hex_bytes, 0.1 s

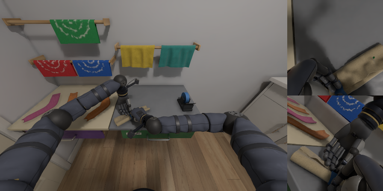R -61 498 379, -22 91 34, -49 -41 77, 0, tips 7 47 122, 18 42 122, 6 45 63, -10 43 56, -22 42 51. L -87 482 416, 36 75 -56, 41 -67 -63, 8, tips 15 -35 124, 20 -58 125, 4 -58 125, -12 -59 122, -28 -61 109. Base. Head 0 39. Camera 1318, 0 63 78, 100 0 0

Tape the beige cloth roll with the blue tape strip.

800800800800800800FFF800800800800800800800800800800800800800800800800800800800800800E7D8008008008057F2803800800800800800800800800800800800800800800
